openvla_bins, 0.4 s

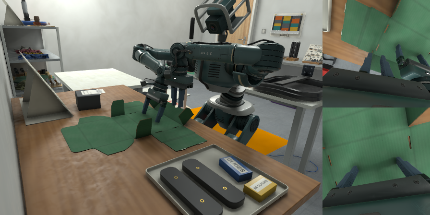R -49 37 1016, -32 94 13, -56 -30 77, 110. L 66 -17 888, -2 94 34, -70 -26 67, 25. Base. Camera 399, 3 -94 -34

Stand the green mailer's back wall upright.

128 128 128 128 128 128 255 80 134 93 133 31 93 138 128 128 128
